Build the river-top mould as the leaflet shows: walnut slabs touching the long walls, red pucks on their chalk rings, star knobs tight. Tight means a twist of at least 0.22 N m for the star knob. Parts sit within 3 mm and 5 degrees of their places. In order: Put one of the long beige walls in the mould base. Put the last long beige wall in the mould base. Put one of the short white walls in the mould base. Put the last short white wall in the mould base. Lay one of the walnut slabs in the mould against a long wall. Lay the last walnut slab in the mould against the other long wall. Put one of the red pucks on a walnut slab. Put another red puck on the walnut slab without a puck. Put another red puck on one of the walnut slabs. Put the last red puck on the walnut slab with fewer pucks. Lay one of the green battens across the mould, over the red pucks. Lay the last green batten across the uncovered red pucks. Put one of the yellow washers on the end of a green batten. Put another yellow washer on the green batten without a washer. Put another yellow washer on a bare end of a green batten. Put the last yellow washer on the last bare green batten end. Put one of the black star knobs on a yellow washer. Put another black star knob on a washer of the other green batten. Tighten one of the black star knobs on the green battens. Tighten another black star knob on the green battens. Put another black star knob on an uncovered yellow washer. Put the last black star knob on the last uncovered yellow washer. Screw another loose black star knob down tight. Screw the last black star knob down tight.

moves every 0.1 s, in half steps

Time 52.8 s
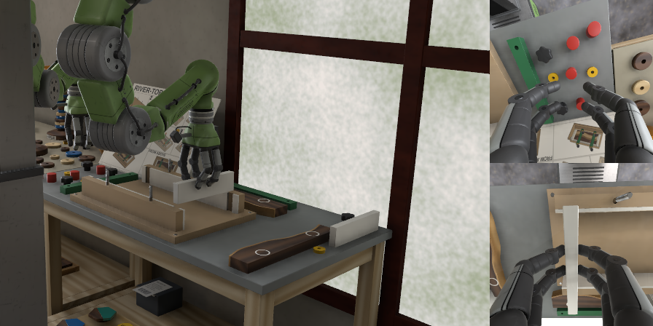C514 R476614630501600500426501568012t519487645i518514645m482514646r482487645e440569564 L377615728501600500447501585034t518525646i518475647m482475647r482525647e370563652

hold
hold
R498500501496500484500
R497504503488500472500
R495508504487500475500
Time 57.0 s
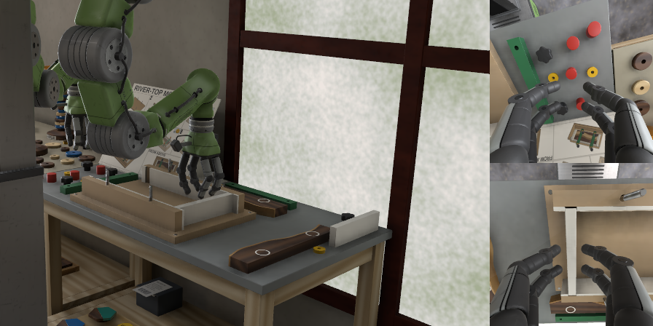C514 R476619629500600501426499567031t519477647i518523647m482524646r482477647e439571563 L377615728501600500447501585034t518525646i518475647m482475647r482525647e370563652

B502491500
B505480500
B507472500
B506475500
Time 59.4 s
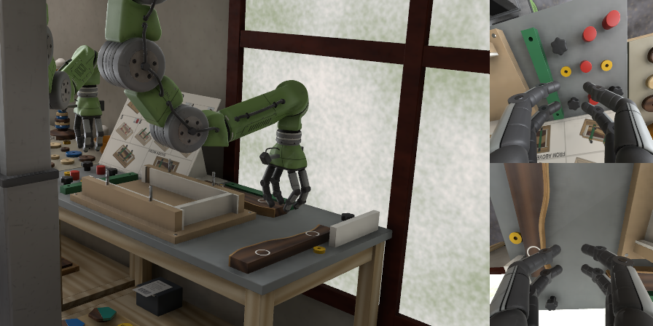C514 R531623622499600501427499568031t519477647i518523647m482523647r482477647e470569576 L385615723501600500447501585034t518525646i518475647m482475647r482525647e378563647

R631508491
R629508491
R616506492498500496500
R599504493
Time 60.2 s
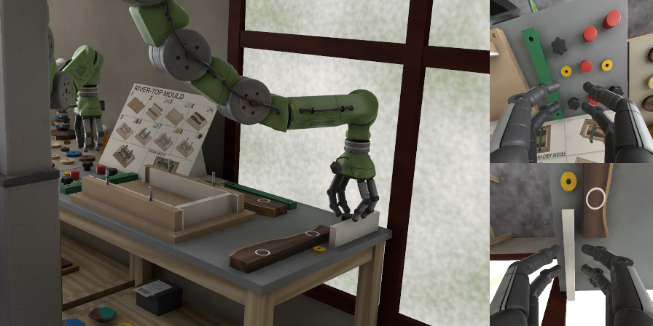C514 R569626619500600500427500568031t519477647i518523647m482523647r482477647e500555586 L385615723501600500447501585034t518525646i518475647m482475647r482525647e378563647

hold
R497498499
R499500498
R501508497
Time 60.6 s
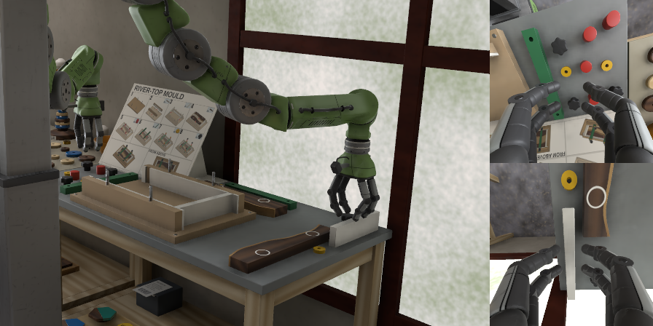C514 R569626620500600500427500568031t519477647i518523647m482523647r482477647e500555586 L385615723501600500447501585034t518525646i518475647m482475647r482525647e378563647

R500516496502502499500
R500524496
R501528497
R500524500
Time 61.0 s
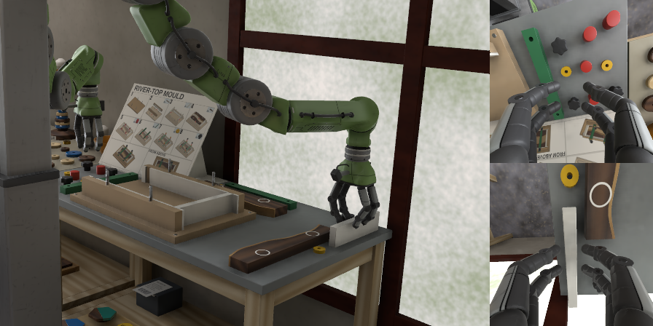C514 R569630619500600500427500568031t519477647i518523647m482523647r482477647e500555586 L385615723501600500447501585034t518525646i518475647m482475647r482525647e378563647

R497518499500500500500t500503500i500497500m500496500r500503500
R497510499t500508500i500491500m500491500r500509500
Ri500493500m500494500r500506500
R497500499t500508497i500489496m500488496r500511496
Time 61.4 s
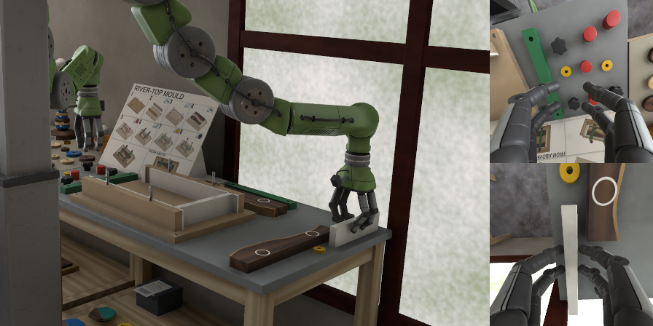C514 R569633619500600500427500568018t519483647i518517647m482517647r482483647e501555586 L385615723501600500447501585034t518525646i518475647m482475647r482525647e378563647

R497500499t500502500i500498500m500497500r500502500
Rt500502499i500496499m500496499r500503499
Rt500512495i500482493m500482492r500518493
R499496498t500522489i500469483m500469483r500531483
R497482499t500526487i500465479m500464479r500536479
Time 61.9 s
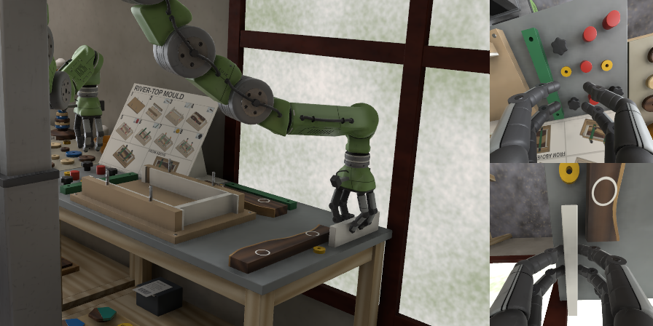C514 R569633619500600500427500568012t519486646i518514646m482514646r482486646e501555586 L385615723501600500447501585034t518525646i518475647m482475647r482525647e378563647

R496464500m500465479
R484444504t500524487
R472428510i500465479
R449428519
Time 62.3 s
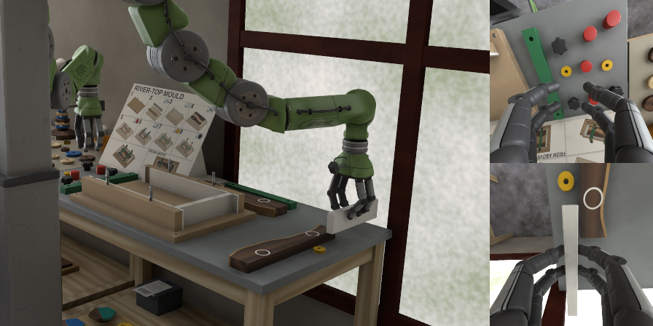C514 R567624620500600501427500569011t519486645i518514646m482514646r482486645e497556585 L385615723500600500447501585034t518525646i518475647m482475647r482525647e378563647

R426436531
R400454542
R385466551
R377474554
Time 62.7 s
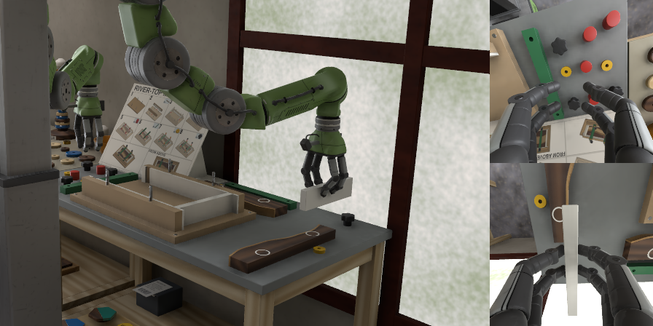C514 R548614628501600501427500568011t519487645i518514646m482514646r482486645e484561585 L385615723500600500447501585034t518525646i518475647m482475647r482525647e378563647

R375474555
R375476553
R375476553
R375476553
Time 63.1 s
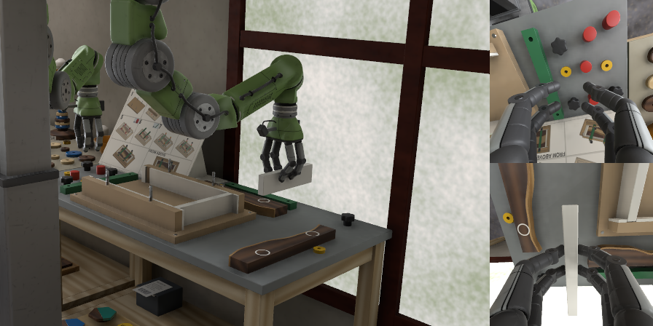C514 R523609639501600500427501569011t519487645i518514646m482514646r482486645e471564584 L385615723500600500447501585034t518525646i518475647m482475647r482525647e378563647

R375476553
R375478553
R375476555
R375476553
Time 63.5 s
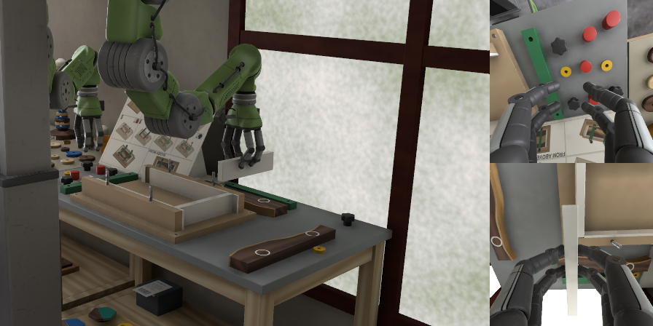C514 R498604650501600500427501569011t519487645i518514646m482514646r482486645e462564585 L385615723500600500447501585034t518525646i518475647m482475647r482525647e378563647

R375476553e468486518 Le501502502
R375476553e468478522 Le501504502
R375476553
R375476553
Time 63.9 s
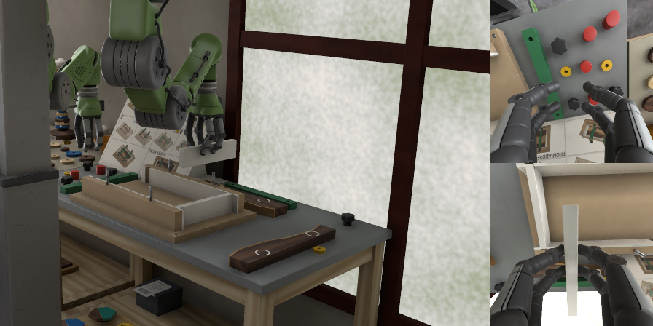C514 R473599661501600500427501569011t519487645i518514646m482514646r482486645e456561590 L385615723501600500447501585034t518525646i518475647m482475647r482525647e378564647

R375476553
R377474552
R377474552
R377476552503498501500
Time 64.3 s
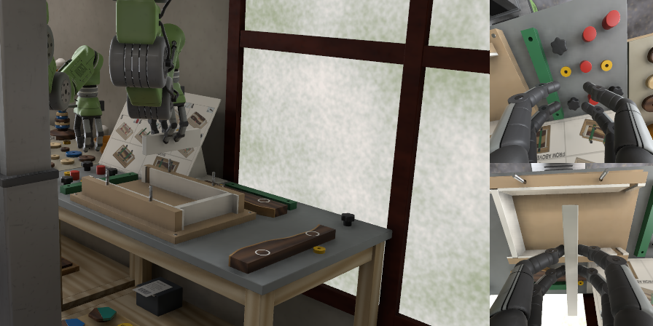C514 R448595673501600500427501568011t519487645i518514646m482514646r482486645e448557600 L385615723501600500447501585034t518525646i518475647m482475647r482525647e378564647

R377480552
R382496550
R395514544
R414542534
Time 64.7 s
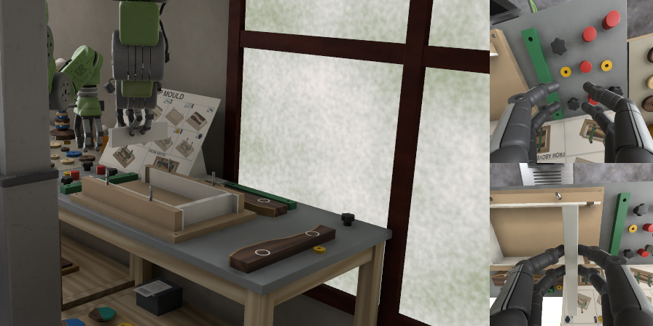C514 R424594683501600500427501568011t519487645i518514646m482514646r482486645e439554611 L385615723501600500447501585034t518525646i518475647m482475647r482525647e378564647

R435562525
R459576515
R475574508
R490562502
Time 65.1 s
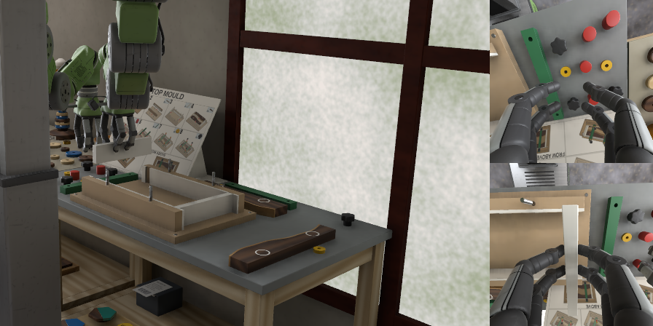C514 R414608687501600500427501568011t519487645i518514646m482514646r482486645e434556613 L385615723501600500447501585034t518525646i518475647m482475647r482525647e378564647

R496544500
R500522500
hold
R501498497
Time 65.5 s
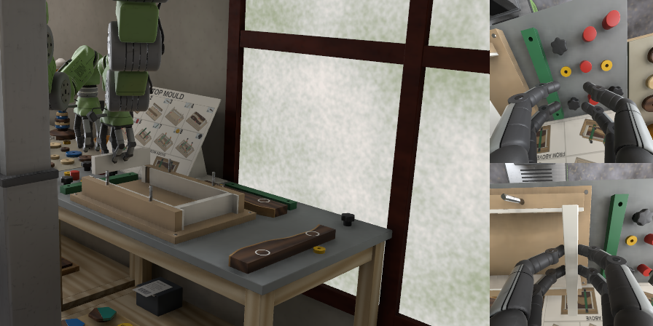C514 R413614688501600500427500568011t519487645i518514646m482514646r482486645e434557613 L385615723501600500447501585034t518525646i518475647m482475647r482525647e378564647

hold
R502500495503500501500
R506500493515500509500
R512502488526498515500
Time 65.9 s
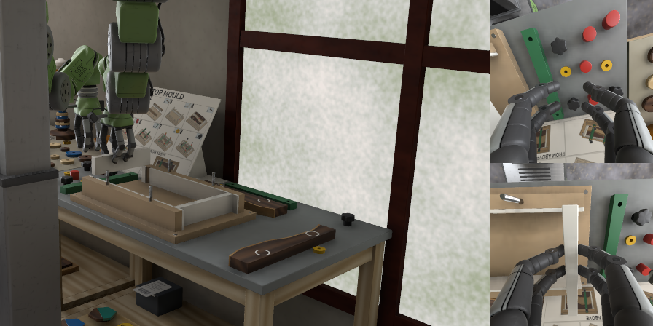C514 R414615688498600504427496568011t519487645i518514646m482514646r482486645e435559610 L385615723501600500447501585034t518525646i518475647m482475647r482525647e378564647

R512506486524498516500
R508510488516500513500
R498508490508500508500
R494506490502500504500
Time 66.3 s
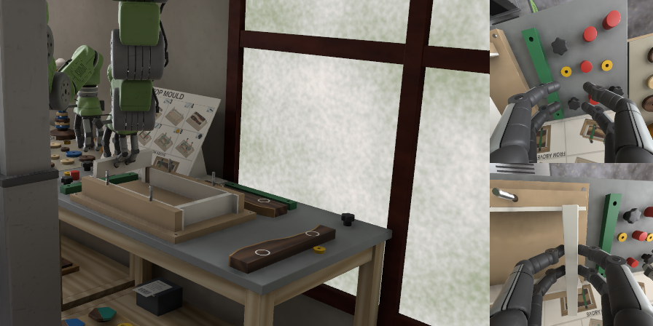C514 R415617686489598516427481566011t519487645i518514646m482514646r482486645e440566601 L385615723501600500447501585034t518525646i518475647m482475647r482525647e378564647

R494502496497500503500
R500504496493500505500
R503502497495500504500
R505500496
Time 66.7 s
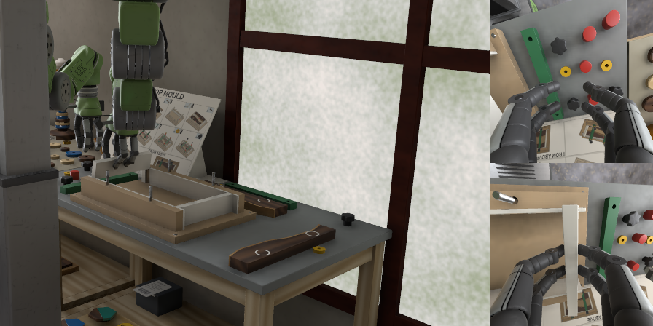C514 R415617685486598513428481566011t519487645i518514646m482514646r482486645e440565602 L385615723501600500447501585034t518525646i518475647m482475647r482525647e378564647

R506498493500500500500
R506498493498500496500
R500502500488500488500
R494504507481500480500
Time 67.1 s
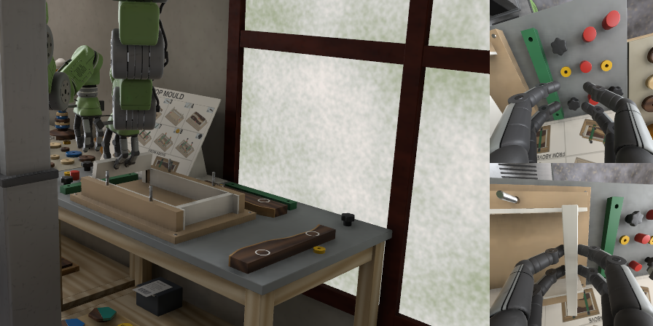C514 R415618685489599511427485567011t519487645i518514646m482514646r482486645e439564604 L385615723501600500447501585034t518525646i518475647m482475647r482525647e378564647

R493510509481500480500
R496512506487500484500
R496508502
hold
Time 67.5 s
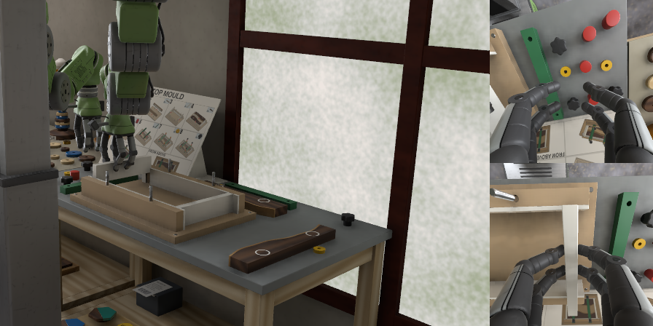C514 R414620687500600500426500568011t519487645i518514646m482514646r482486645e435558612 L385615723501600500447501585034t518525646i518475647m482475647r482525647e378564647

hold
hold
hold
hold
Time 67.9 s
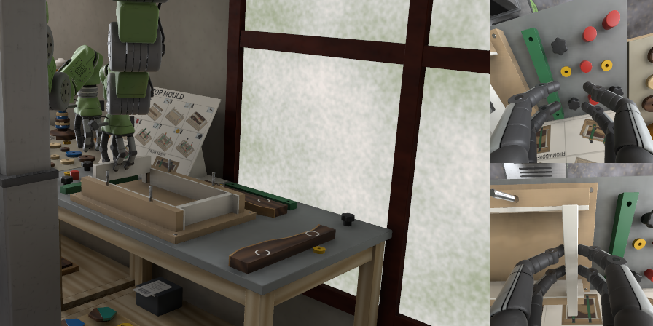C514 R414620687500600501426500568011t519487645i518514646m482514646r482486645e435558612 L385615723501600500447501585034t518525646i518475647m482475647r482525647e378564647

R499510498
R499522498
R501532497
R499534498500500500500
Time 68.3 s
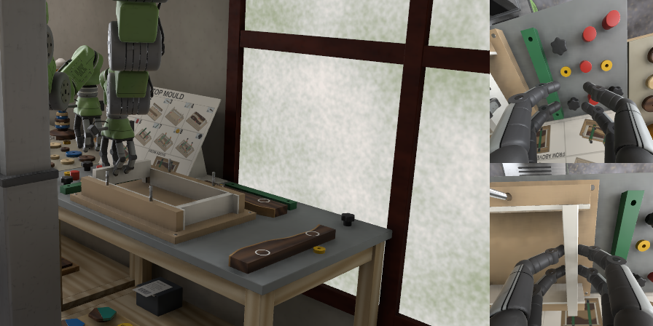C514 R414624687500600500426500568011t519487645i518514646m482514646r482486645e435559612 L385615723501600500447501585034t518525646i518475647m482475647r482525647e378564647

R498530496
R499520498t500518491i500472485m500473486r500527486
R501510497t500506497i500490496m500490496r500510496
Rt500499500i500501500m500501500r500499500
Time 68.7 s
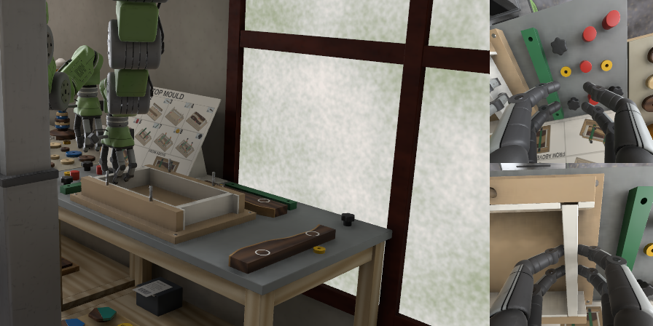C514 R414629687500600500426500568012t519486646i518514646m482514646r482486646e435558613 L385615723501600500447501585034t518525646i518475647m482475647r482525647e378564647

Rt500499500
R501496497t500499500i500501500m500501500r500499500
R499478498497500497500t500498500i500502500m500502500r500499500
R501456497495500493500t500494500i500506500m500506500r500494500
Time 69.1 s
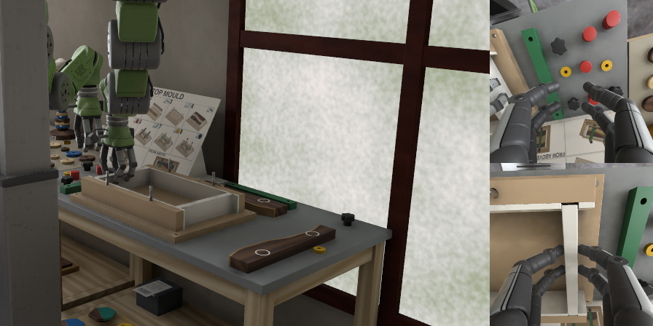C514 R414628687501600499426501568018t519483646i518517646m482517646r482483646e435558613 L385615723501600500447501585034t518525646i518475647m482475647r482525647e378564647

R506436498494496490500t500494500i500507500m500507500r500493500
R517432495492492490500t500497500i500503500m500503500r500497500
R540446496492482492500t500494500i500506500m500506500r500494500
R568468495495472493500t500489500i500511500m500511500r500489500
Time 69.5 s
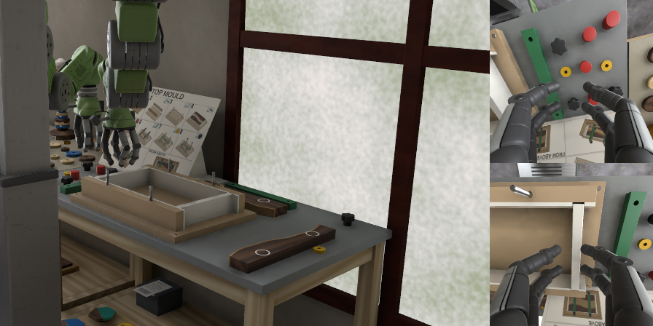C514 R418616687507600495423508563030t519477646i518523646m482523646r482478646e434555615 L385615723501600500447501585034t518525646i518475647m482475647r482525647e378564647

R599488493498460496500t500485501i500516501m500516501r500484501
R620496491499452498500t500484500i500517500m500517500r500483500
R632498490499446498500t500489500
R635498491499444498500i500506500
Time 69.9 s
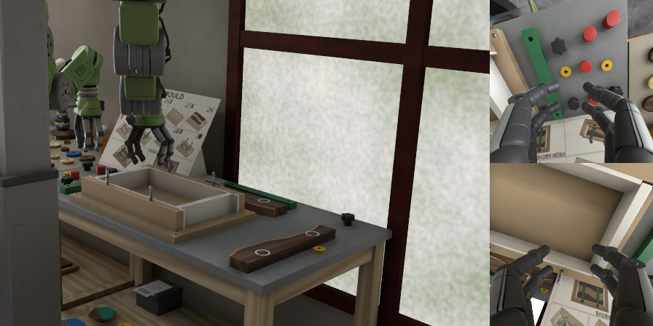C514 R441614686509600497407510535066t519459646i518541647m482541647r482460646e444559611 L385615723501600500447501585034t518525646i518475647m482475647r482525647e378564647

R637498490499440498500
R636498488499438498500
R633498485499436498500
R625500482499436498500
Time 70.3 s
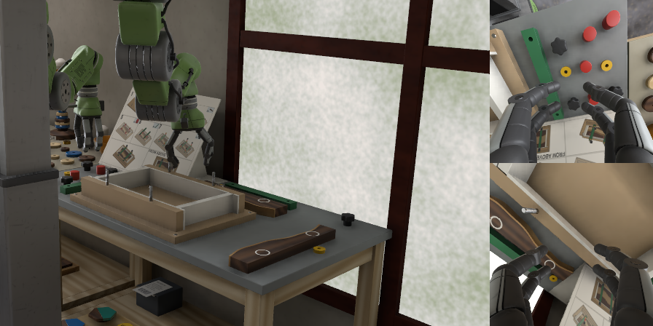C514 R469614684510600501401510493070t519457646i518543647m482543646r482457646e454561607 L385615723501600500447501585034t518525646i518475647m482475647r482525647e378564647

R608498483499444498500
R587498485501454497500
R561498490501466497500
R542500491499476498500
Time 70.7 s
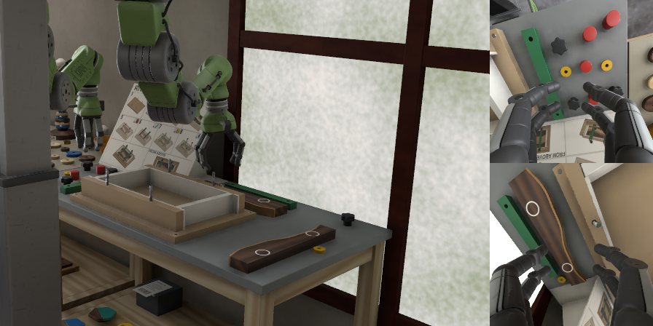C514 R487614681509599505409510460070t519457646i518543647m482543646r482457646e461561604 L385615723501600500447501585034t518525646i518475647m482475647r482525647e378564647

R536500492500480500500
R540504492500478500500
R554516488500470500500
R566532487500466500500
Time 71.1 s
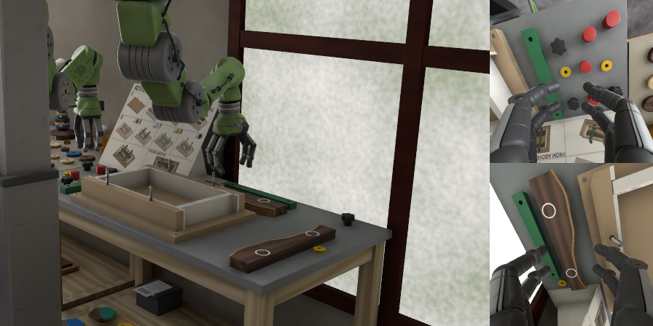C514 R496616680508600506417510445070t519457646i518543647m482543646r482457646e465560604 L385615723501600500447501585034t518525646i518475647m482475647r482525647e378564647

R560554488502470499500
R542568491502478499500
R521564493502488499500
R507548497
